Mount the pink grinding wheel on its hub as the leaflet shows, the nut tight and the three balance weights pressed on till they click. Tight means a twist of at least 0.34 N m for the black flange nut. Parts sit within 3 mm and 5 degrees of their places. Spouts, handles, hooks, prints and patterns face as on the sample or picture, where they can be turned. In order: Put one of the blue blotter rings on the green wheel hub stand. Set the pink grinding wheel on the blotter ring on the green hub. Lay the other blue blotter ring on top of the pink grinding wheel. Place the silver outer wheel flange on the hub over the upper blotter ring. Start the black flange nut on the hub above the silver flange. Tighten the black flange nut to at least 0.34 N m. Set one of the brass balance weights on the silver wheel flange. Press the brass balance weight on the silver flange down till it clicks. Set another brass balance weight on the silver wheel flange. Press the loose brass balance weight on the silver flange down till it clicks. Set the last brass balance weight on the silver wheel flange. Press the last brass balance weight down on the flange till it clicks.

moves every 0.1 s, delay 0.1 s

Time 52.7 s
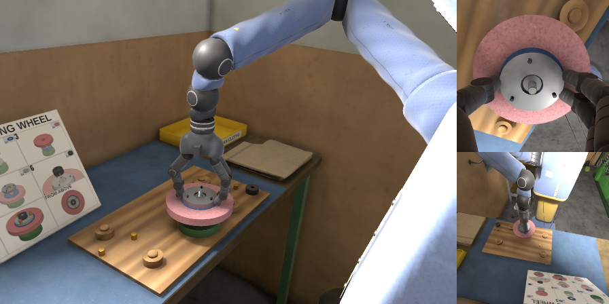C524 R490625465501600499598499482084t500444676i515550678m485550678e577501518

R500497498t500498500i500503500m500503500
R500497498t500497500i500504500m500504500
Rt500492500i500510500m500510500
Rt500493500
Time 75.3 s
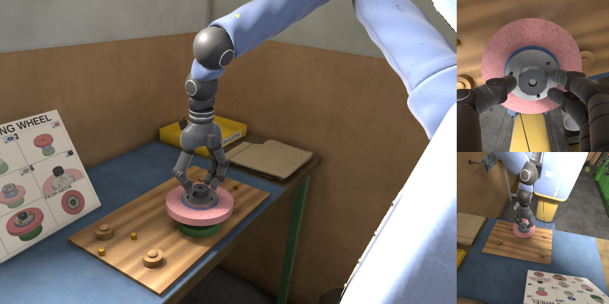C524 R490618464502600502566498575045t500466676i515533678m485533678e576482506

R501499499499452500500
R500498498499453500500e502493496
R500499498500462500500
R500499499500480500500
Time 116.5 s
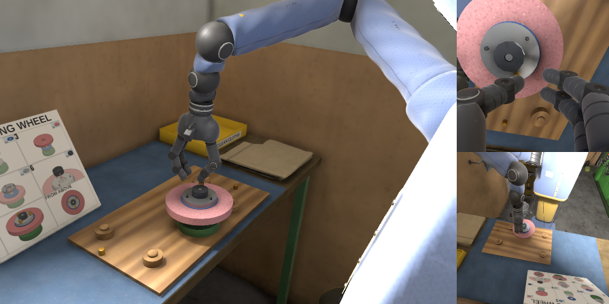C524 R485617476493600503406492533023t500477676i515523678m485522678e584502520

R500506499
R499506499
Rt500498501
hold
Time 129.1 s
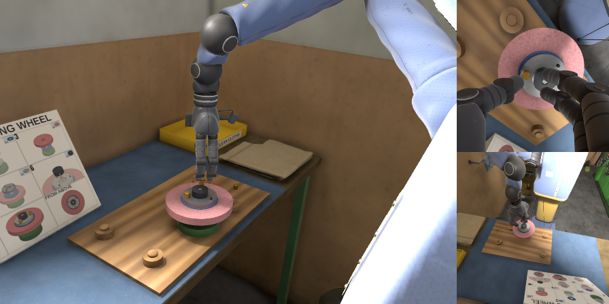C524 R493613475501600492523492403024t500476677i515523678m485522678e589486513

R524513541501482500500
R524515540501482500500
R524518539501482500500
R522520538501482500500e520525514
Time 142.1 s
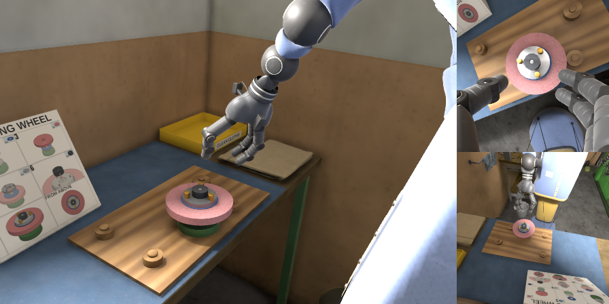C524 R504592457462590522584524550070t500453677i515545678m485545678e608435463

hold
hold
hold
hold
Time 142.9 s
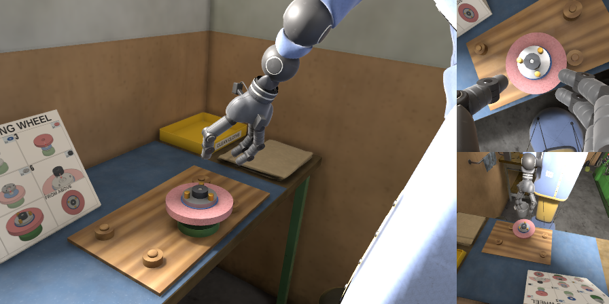C524 R504592457462590522584523550070t500453677i515545678m485545678e608435463

done
